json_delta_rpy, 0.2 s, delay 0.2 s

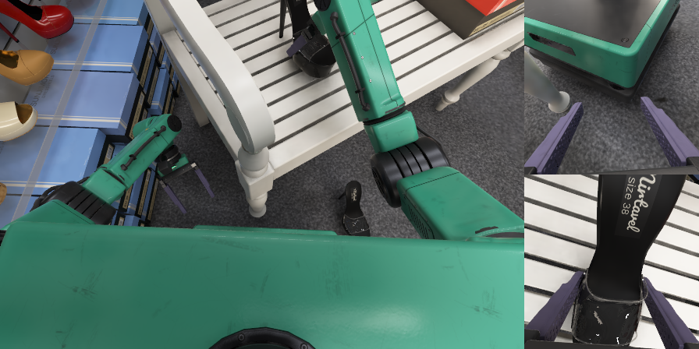R 616 -76 493, 43 28 -86, 69 -72 11, 77. L 290 200 217, -58 -43 -69, -55 83 -5, 80. Camera 109 3 927, 36 2 -93, 4 -100 0

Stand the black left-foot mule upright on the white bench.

{"right": {"position": {"x": -0.1, "y": 0.3, "z": -0.9}, "grip": 1.00}}
